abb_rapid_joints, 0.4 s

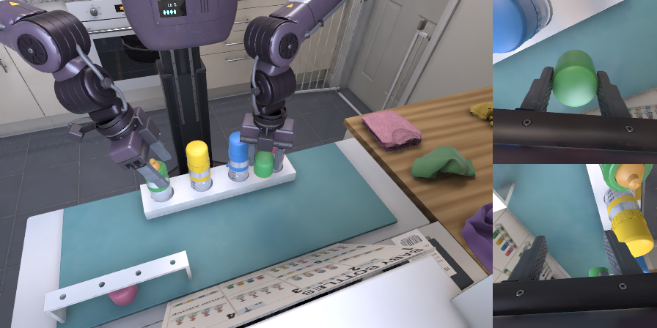R joints 116 54 -122 115 -51 15 77, 470 -145 213, 10 39 -92, -97 25 0, 64. L joints 105 23 -113 96 -71 11 133, 481 81 168, 0 0 -100, 50 87 0, 47. Torso joints 774. Base. Camera 905 -138 670, -63 26 -73, 35 94 3
T_ROB_R: MoveAbsJ [115.5,54.3,-121.6,114.7,-51.1,15.2,77.2], vmax, fine, tool0;
T_ROB_R: g_MoveTo 63.8;
T_ROB_L: MoveAbsJ [104.5,22.7,-113.2,96.4,-71.2,11.2,132.9], vmax, fine, tool0;
T_ROB_L: g_MoveTo 46.9;
Set_torso [774.2];
Set_base [0.0,0.0,0.0];

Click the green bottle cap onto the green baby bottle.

T_ROB_R: MoveAbsJ [117.2,46.2,-125.5,100.7,-59.0,19.8,70.2], vmax, fine, tool0;
T_ROB_L: MoveAbsJ [110.8,8.7,-111.1,92.8,-71.1,19.7,143.5], vmax, fine, tool0;
T_ROB_L: g_MoveTo 37.3;
